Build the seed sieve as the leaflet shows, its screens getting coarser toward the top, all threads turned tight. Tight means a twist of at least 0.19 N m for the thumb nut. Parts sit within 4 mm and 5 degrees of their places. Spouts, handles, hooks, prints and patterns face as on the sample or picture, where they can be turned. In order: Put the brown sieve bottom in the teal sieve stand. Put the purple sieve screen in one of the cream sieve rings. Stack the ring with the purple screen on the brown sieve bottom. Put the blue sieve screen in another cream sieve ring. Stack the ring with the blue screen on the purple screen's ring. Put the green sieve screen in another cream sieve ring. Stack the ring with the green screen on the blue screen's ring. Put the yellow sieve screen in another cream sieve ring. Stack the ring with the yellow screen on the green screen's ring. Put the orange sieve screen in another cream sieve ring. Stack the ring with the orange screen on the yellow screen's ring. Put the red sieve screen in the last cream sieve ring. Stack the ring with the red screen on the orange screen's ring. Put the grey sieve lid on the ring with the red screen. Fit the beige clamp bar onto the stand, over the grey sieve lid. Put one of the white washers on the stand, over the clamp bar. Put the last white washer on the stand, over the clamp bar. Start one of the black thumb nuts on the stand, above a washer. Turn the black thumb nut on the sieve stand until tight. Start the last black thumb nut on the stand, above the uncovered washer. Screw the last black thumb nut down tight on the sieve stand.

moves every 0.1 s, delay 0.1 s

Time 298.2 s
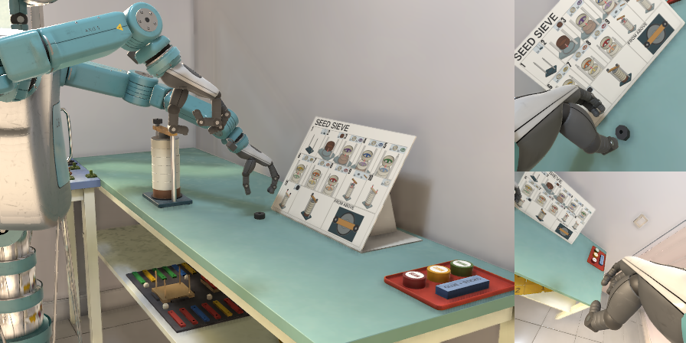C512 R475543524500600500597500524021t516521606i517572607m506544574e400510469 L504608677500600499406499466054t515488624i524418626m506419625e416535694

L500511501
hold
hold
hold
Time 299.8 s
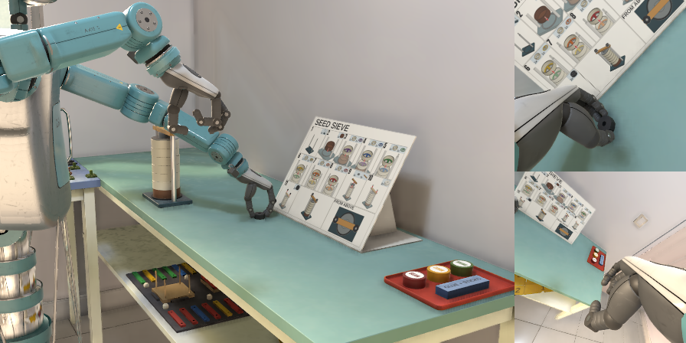C512 R475543524500600500597500525021t516521606i517572607m506544574e399510469 L504623677500600500408501461027t515474624i524432625m506432625e417544685

Lt501488497i499507498m500506498
hold
Lm500505499
L500499500
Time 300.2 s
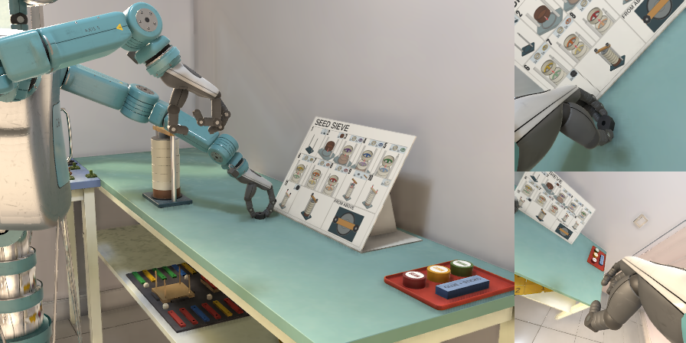C512 R475543524500600500597500525021t516521606i517572607m506544574e399510469 L504623678500600500408501461025t515473624i524432625m506433624e417544685

L500496500
L500491500
L500486500
L497481502500499500500
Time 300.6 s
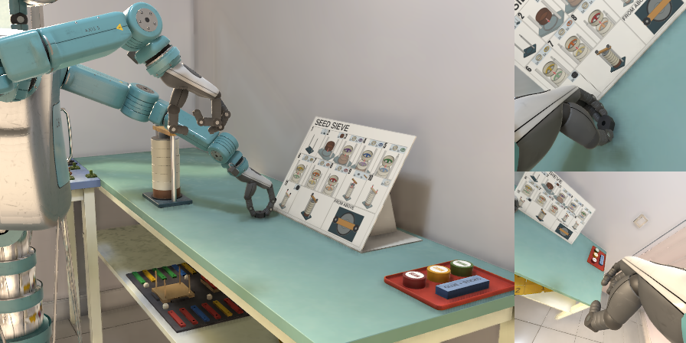C512 R475543524500600500597500525021t516521606i517572607m506544574e399510469 L504621677501600500408501461025t515473624i524432625m506433625e417542688

L491475504500496500500e496482522
L483468508500492500500
L474462511500489501500
L468459514500486501500
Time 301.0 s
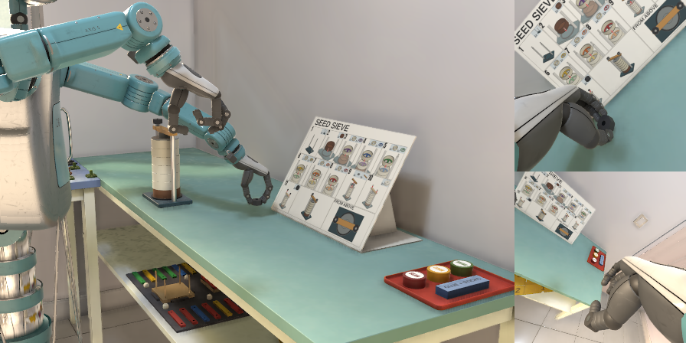C512 R475543524500600501597500525021t516521606i517572607m506544574e399510469 L499610680501600500411501454025t515473624i524432625m506433625e413534699

L466458516500484500500
L465459517500483500500e482477528
L465460518500482501500e482477525
L463462519499482501500e482479522
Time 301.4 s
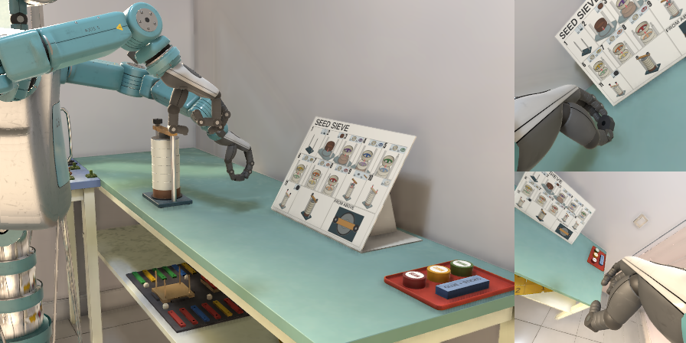C512 R475543524500600501597500525021t516521606i517572607m506544574e399510469 L485592686502600501424502435025t515473624i524432625m506433625e405525712

L462465521499481501500t502489498
L461466521500481501500
L459467521500481502500
L458468521500482502500
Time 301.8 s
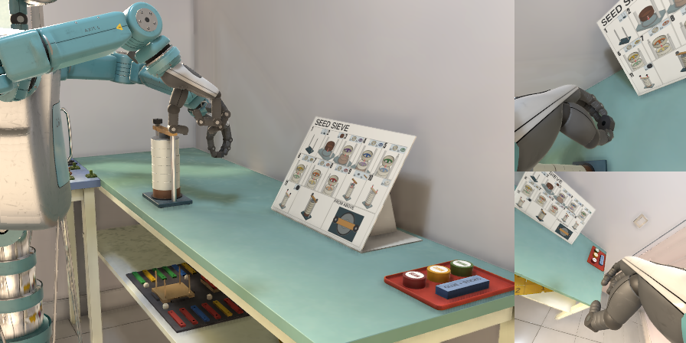C512 R475543524500600501597500525021t516521606i517572607m506544574e399510469 L469577695501600500444501417025t515473624i524432625m506433625e396518721

L458469522500483501500
L458470521500485501500
L459471520500486501500e471486515
L462473519500489501500
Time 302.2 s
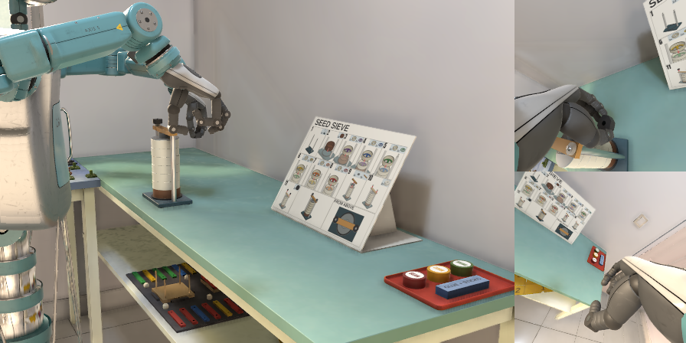C512 R475543524500600501597500525021t516521606i517572607m506544574e399510469 L453566703501600501462501408025t515473624i524432625m506433625e387515726

L467478516500494501500
L474483513500497501500
L481489509
L488493506
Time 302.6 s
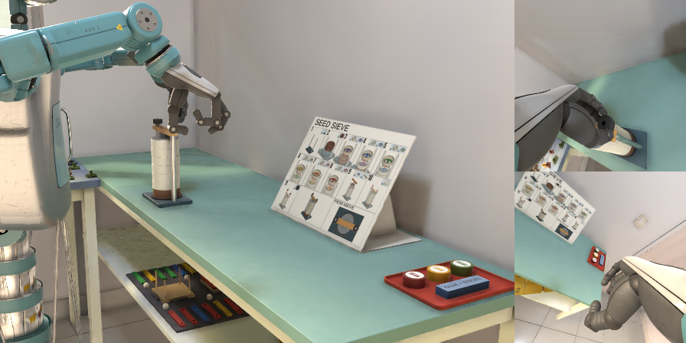C512 R475543524500600501597500525021t516521606i517572607m506544574e399510469 L439556709501600501472501404025t515473624i524432625m506433625e375511731

hold
hold
hold
L499510501499500501500
